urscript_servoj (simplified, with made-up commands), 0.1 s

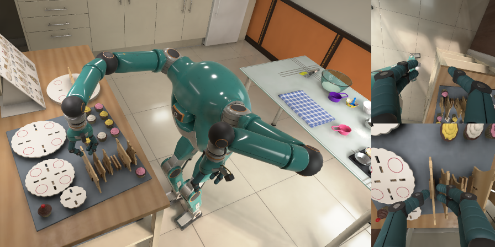R joints 122 34 -84 58 -73 92 53, 595 -32 118, -5 1 -100, -100 5 5, 13, tips 0 -16 145, 12 15 147, -12 15 147. L joints 120 113 -71 123 -62 104 40, 340 377 221, 0 1 -100, 100 0 0, 59, tips 0 39 146, 12 -38 146, -12 -38 146. Torso joints 414. Base. Camera 789 691 981, -51 -52 -69, -79 59 13
right: servoj([2.1332, 0.5878, -1.4685, 1.0071, -1.2767, 1.6057, 0.9242])
right: rq_move(228)
right: set_thumb([0.000, -0.016, 0.145])
right: set_index([0.012, 0.015, 0.147])
right: set_middle([-0.012, 0.015, 0.147])
left: servoj([2.0983, 1.9742, -1.2314, 2.1428, -1.0827, 1.8162, 0.7055])
left: rq_move(135)
left: set_thumb([0.000, 0.039, 0.146])
left: set_index([0.012, -0.038, 0.146])
left: set_middle([-0.012, -0.038, 0.146])
set_torso([0.414])
set_base([0.000, 0.000, 0.0000])

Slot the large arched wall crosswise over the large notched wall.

right: servoj([2.1172, 0.5881, -1.4779, 1.0301, -1.2944, 1.5812, 0.9390])
left: rq_move(134)
left: set_thumb([0.000, 0.040, 0.146])
